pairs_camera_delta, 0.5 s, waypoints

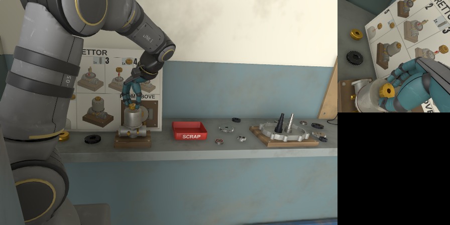R -117 -28 705, -6 93 36, -72 -29 63, 30, tips 13 18 104, 20 60 105, 5 60 105. Base. Camera 376, 6 -93 -36

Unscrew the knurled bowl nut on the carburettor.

position x=+1 y=+1 z=+0 rotation rx=-3.2 ry=+60.7 rz=+23.3 grip=+1 thumb thumb_x=+0 thumb_y=+0 thumb_z=+0 index index_x=+0 index_y=+0 index_z=+0 middle middle_x=+1 middle_y=+1 middle_z=+0 | base forward=+0 left=+0 turn_left=+0.0
